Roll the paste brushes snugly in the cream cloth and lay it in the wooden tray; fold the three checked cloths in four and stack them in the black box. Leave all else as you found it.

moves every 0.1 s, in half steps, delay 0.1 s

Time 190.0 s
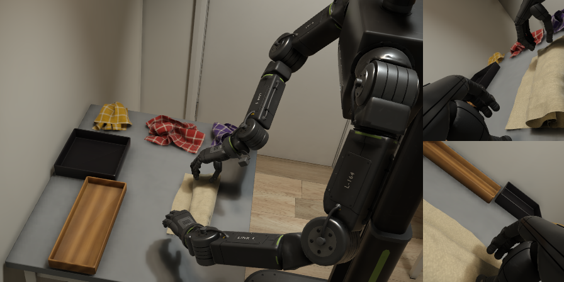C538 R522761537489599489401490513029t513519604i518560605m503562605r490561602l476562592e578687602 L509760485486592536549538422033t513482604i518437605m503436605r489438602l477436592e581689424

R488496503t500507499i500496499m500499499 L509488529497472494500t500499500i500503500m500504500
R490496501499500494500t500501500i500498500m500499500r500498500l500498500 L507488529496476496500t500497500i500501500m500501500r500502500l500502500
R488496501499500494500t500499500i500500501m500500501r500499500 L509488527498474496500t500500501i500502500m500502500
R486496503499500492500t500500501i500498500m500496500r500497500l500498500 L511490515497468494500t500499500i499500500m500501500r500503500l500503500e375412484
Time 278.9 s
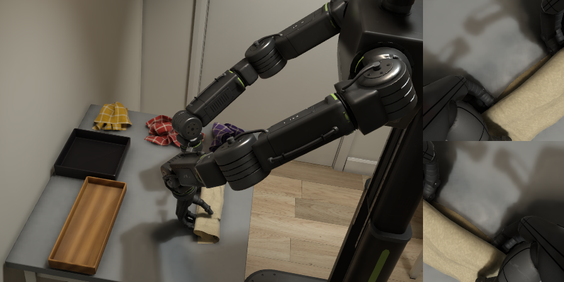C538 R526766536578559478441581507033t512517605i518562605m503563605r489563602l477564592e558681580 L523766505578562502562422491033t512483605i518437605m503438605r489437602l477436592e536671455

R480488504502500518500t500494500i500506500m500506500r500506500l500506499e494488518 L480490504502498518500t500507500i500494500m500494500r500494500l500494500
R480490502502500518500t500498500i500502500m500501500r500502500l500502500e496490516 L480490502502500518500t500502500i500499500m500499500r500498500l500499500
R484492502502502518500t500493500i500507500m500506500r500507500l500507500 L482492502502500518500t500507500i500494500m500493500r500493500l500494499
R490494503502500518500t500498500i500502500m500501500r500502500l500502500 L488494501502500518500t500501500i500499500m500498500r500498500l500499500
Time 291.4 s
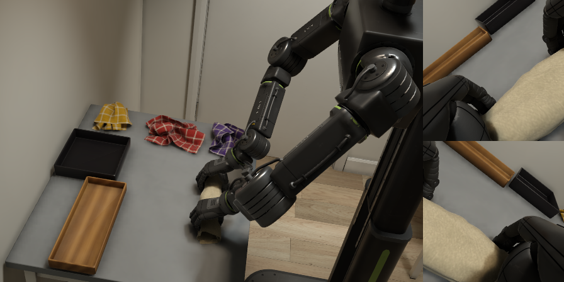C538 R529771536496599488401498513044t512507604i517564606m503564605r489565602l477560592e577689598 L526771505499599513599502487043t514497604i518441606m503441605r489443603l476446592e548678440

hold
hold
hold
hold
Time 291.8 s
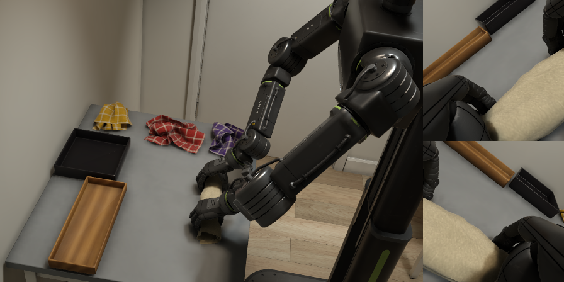C538 R529771536496599488401498513044t512507604i517564606m503564605r489565602l477560592e577689598 L526771505499599513599502487043t514497604i518441606m503441605r489443603l476446592e548678440

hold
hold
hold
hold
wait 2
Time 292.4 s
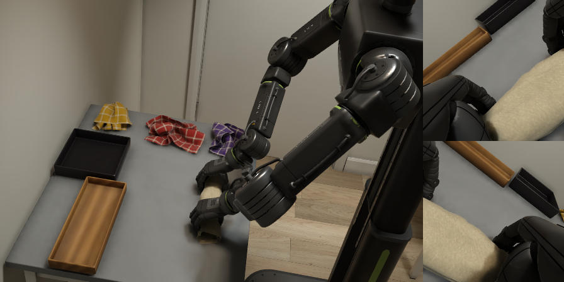C538 R529771536496599488401498513044t512507604i517564606m503564605r489565602l477560592e577689598 L526771505499599513599502487043t514497604i518441606m503441605r489443603l476446592e548678440

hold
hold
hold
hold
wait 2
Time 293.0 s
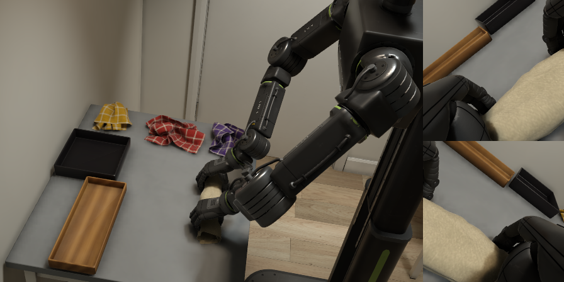C538 R529771536496599488401498513044t512507604i517564606m503564605r489565602l477560592e577689598 L526771505499599513599502487043t514497604i518441606m503441605r489443603l476446592e548678440

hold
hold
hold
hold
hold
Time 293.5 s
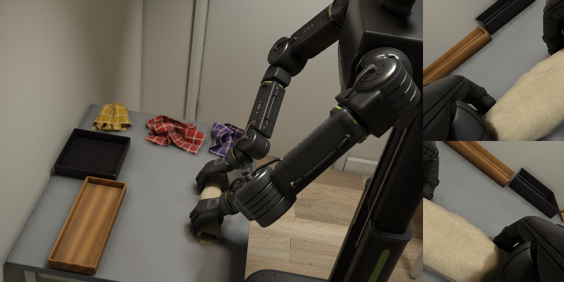C538 R529771536496599488401498513044t512507604i517564606m503564605r489565602l477560592e577689598 L526771505499599513599502487043t514497604i518441606m503441605r489443603l476446592e548678440

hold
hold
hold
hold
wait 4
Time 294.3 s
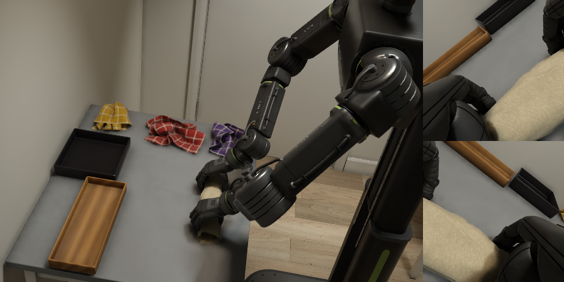C538 R529771536496599488401498513044t512507604i517564606m503564605r489565602l477560592e577689598 L526771505499599513599502487043t514497604i518441606m503441605r489443603l476446592e548678440

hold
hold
R502496500501500508500 L500496502501500508500
R500494500502500518500 L498492502502500516500
R500492500504500524500 L496490502504500524500e510510503
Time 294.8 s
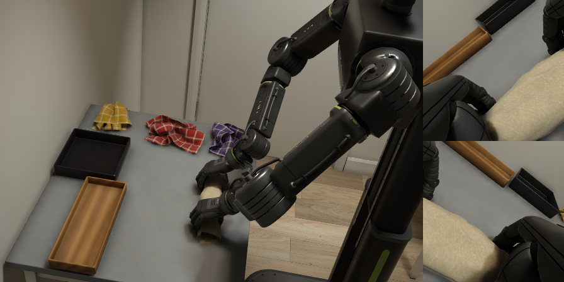C538 R529771536496599488401497513044t512507604i517564606m503564605r489565602l477560592e577689598 L526771505499599513599503487043t514497604i518441606m503441605r489443603l476446592e548679440

R500492500503500528500 L496490502503500528500
R500490500503500528500e513510493 L496490502503500528500
R502492500503500528500l500499500e513510493 L498490502503500528500
R502492500503500528500m501494499e511510491 L496490502505500529500
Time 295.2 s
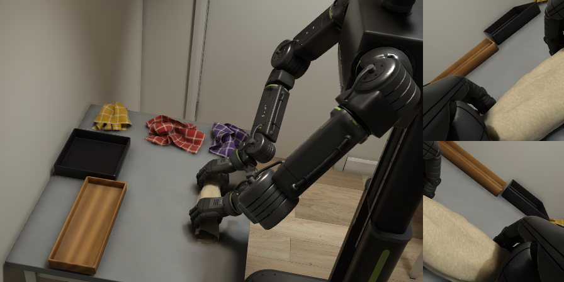C538 R528770536484598490402485512043t512508604i517563606m503564605r489565602l477560592e580691598 L525770505487598514598515487043t514497605i518442606m503441605r489443603l476446592e550680440

R502492500503500530500i500491498 L498490502505500529500m500504499
R502492500503500530500t501518498 L498492502505500529500t500481499i500510497m500505499e526522503
R502492498503500528500m500494499 L498490502505500531500e534526499
R502492498503500528500 L498492500503500530500e540530498
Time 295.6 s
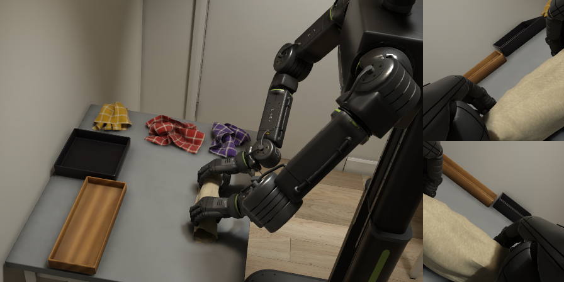C538 R527768536466594492406467512042t513509604i517563605m504564605r489564602l477559592e582692596 L523768505470594517594532488042t513496604i518442606m503442605r489443603l476446592e552683440

R502492498503500528500 L498490500503500530500e542530498
R504494498503500528500 L498492500505500531500e544530500
R504494498503500528500 L498492500505500529500e542528502
Re516512483 L500496500504500520500e532520503
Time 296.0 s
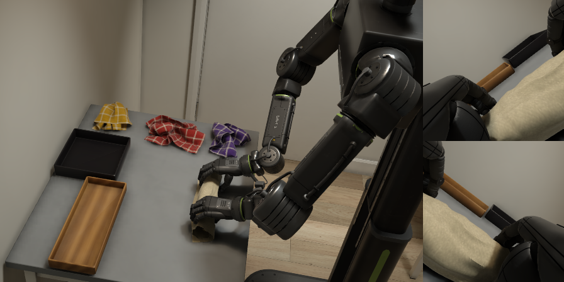C538 R527767536452588494412453511041t513510605i517563605m503564605r489564602l477559592e584694594 L522767505456588518588547488042t512497604i518443605m503442605r489443603l476446592e559688440

R502496500501500512500
R502498500
L502498502
hold
